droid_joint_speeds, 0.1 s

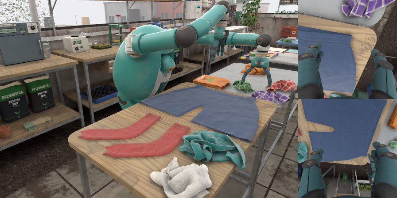R joints 116 39 -55 91 102 -111 -10, 453 -14 1079, 0 0 -100, -4 100 0, 124, tips 0 -71 147, 12 70 147, -12 70 147. L joints 105 36 -65 49 -96 96 35, 651 137 919, 0 0 -100, 100 -1 0, 124, tips 0 71 146, 12 -70 148, -12 -70 148. Torso joints 423. Base. Camera 779 -1171 1317, -51 77 -39, 84 55 -1

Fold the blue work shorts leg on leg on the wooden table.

[0.06, 0.25, -0.30, -0.02, 0.10, 0.23, -0.38, 0.06, 0.000, 0.000, 0.000, 0.000, 0.000, 0.000, 0.000, 0.000, 0.000, -0.04, -0.02, -0.01, -0.02, -0.01, -0.03, -0.01, 0.03, 0.000, 0.000, 0.000, 0.000, 0.000, 0.000, 0.000, 0.000, 0.000, 0.007, 0.000, 0.000, 0.00]
